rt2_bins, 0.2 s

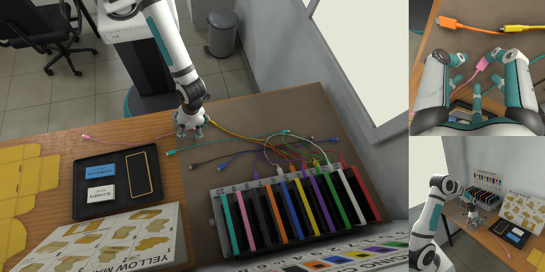R 575 185 842, 1 -8 -100, 97 -23 3, 65, tips 0 -40 147, 39 -14 145, 23 32 147, -24 33 147, -38 -13 147. Base. Camera 937 183 1599, -38 6 -92, 20 98 -2

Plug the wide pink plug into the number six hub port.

0 128 128 127 131 128 128 166 128 131 128 127 129 127 125 125 128 130 125 128 131 129 128 128 128 128
